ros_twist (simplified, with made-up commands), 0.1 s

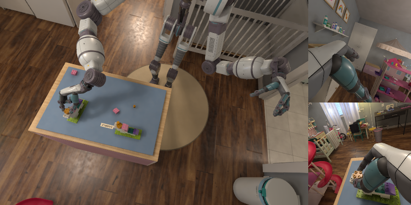R 926 -294 134, 71 10 -70, 13 -99 -1, 12, tips 24 35 153, 25 80 154, 9 56 79. L 467 639 322, 79 -43 -43, -60 -69 -41, 119, tips 21 13 152, 30 -130 154, 6 -130 154. Base. Camera 1041 196 1022, -40 -8 -91, -43 90 11

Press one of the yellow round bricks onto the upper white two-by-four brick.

right_twist: {linear: {x: -0.003, y: 0.004, z: 0.033}, angular: {x: 0.00, y: 0.00, z: 0.00}}
right_gripper: {position: 0.000}
right_thumb: {thumb_x: -0.008, thumb_y: -0.061, thumb_z: 0.031}
right_index: {index_x: -0.015, index_y: 0.064, index_z: 0.030}
right_middle: {middle_x: 0.000, middle_y: 0.000, middle_z: 0.000}
left_twist: {linear: {x: 0.000, y: 0.000, z: 0.000}, angular: {x: 0.00, y: 0.00, z: 0.00}}
left_gripper: {position: 0.119}
left_thumb: {thumb_x: 0.000, thumb_y: 0.000, thumb_z: 0.000}
left_index: {index_x: 0.000, index_y: 0.000, index_z: 0.000}
left_middle: {middle_x: 0.000, middle_y: 0.000, middle_z: 0.000}
cmd_vel: {linear: {x: 0.000, y: 0.000}, angular: {z: 0.00}}
